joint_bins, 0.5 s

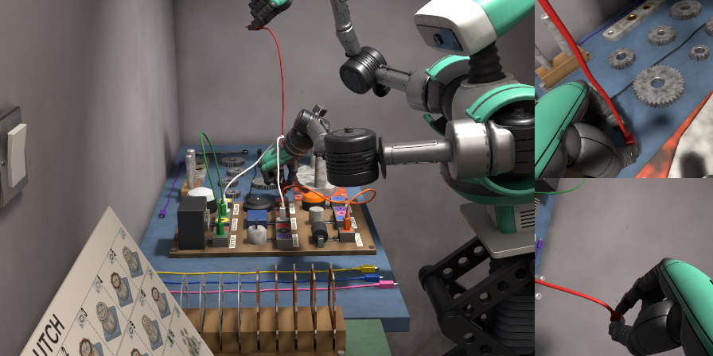R joints 101 50 -29 100 72 -102 -35, 528 -290 407, 57 -37 -73, 55 84 0, 1, tips 15 36 124, 16 59 125, 7 44 66, -10 42 59, -22 41 53. L joints 95 -1 -92 84 55 -55 78, 472 -259 27, -14 -33 -93, -91 41 -1, 0, tips 15 -35 124, 16 -57 125, 6 -44 73, -10 -40 64, -21 -39 58. Torso joints 191. Base. Camera 494 1531 591, 1 -96 -29, -100 0 -2

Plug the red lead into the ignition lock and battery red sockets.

128 128 128 128 128 128 128 0 128 128 128 128 128 128 128 128 128 128 128 128 128 128 128 128 128 128 128 128 128 128 0 128 127 128 128 129 128 128 128 124 128 128 125 128 127 126 128 128 128 128
